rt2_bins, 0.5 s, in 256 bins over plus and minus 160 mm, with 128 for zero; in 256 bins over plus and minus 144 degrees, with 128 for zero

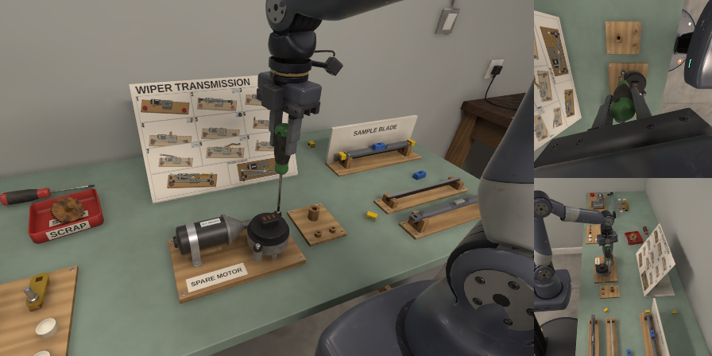R 419 114 1100, 0 1 -100, -96 -29 0, 33. Base. Camera -22 348 1359, 75 -35 -56, -40 -92 4

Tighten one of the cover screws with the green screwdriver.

0 127 127 128 128 128 71 200 128 128 128
